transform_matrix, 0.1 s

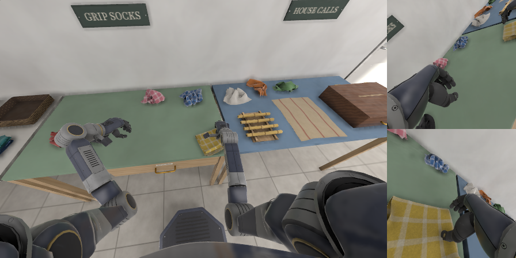R 578 -218 828, 26 -4 -96, 95 -14 27, 64, tips 16 7 124, 21 86 125, 4 86 125, -12 87 122, -28 89 109. L 537 287 954, 19 -10 -98, -85 48 -22, 15, tips 15 -32 124, 21 -61 125, 4 -62 125, -12 -62 121, -28 -64 109. Base. Camera 108 -8 1492, 61 -7 -79, -12 -99 0
right matrix: 0.147 0.953 0.265 0.578 0.989 -0.142 -0.037 -0.218 0.003 0.267 -0.964 0.828; gripper: 0.064; thumb: 0.016 0.007 0.124; index: 0.021 0.086 0.125; middle: 0.004 0.086 0.125; ring: -0.012 0.087 0.122; little: -0.028 0.089 0.109
left matrix: -0.487 -0.851 0.195 0.537 -0.873 0.476 -0.105 0.287 -0.003 -0.221 -0.975 0.954; gripper: 0.015; thumb: 0.015 -0.032 0.124; index: 0.021 -0.061 0.125; middle: 0.004 -0.062 0.125; ring: -0.012 -0.062 0.121; little: -0.028 -0.064 0.109
base: 0.000 0.000 0.000

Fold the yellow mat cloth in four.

right matrix: 0.141 0.952 0.272 0.579 0.990 -0.136 -0.037 -0.218 0.002 0.274 -0.962 0.827; thumb: 0.015 0.008 0.124; ring: -0.012 0.088 0.122; little: -0.027 0.089 0.109
left matrix: -0.487 -0.851 0.195 0.537 -0.873 0.476 -0.106 0.286 -0.003 -0.221 -0.975 0.954; index: 0.021 -0.062 0.125; middle: 0.004 -0.062 0.126; little: -0.028 -0.064 0.110
